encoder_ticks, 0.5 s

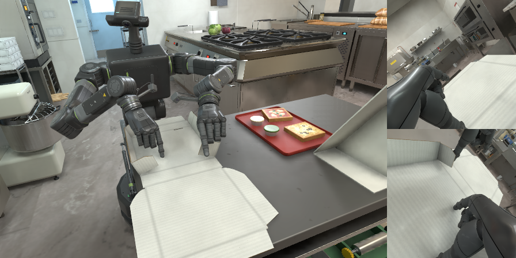R joints 81 22 -50 94 47 -90 31, 613 -66 863, 0 0 -100, 93 36 0, 71, tips 15 -12 123, 15 104 124, 6 44 75, -10 40 66, -21 39 60. L joints 105 21 -89 63 53 -32 42, 799 54 924, 48 -18 -86, -80 30 -51, 71, tips 15 12 123, 15 -105 124, 6 -43 74, -10 -40 66, -21 -39 60. Torso joints 145. Base. Camera 1316 -151 1279, -84 28 -46, 35 94 -6
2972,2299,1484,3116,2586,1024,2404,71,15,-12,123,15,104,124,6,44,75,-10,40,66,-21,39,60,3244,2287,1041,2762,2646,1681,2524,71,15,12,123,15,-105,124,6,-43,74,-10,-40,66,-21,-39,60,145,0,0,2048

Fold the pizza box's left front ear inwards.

2965,2300,1480,3117,2585,1026,2404,55,16,-7,124,16,92,127,6,44,75,-10,40,66,-21,40,60,3291,2309,1056,2798,2702,1631,2492,72,15,12,123,15,-105,124,6,-44,75,-10,-40,66,-21,-39,60,145,0,0,2048
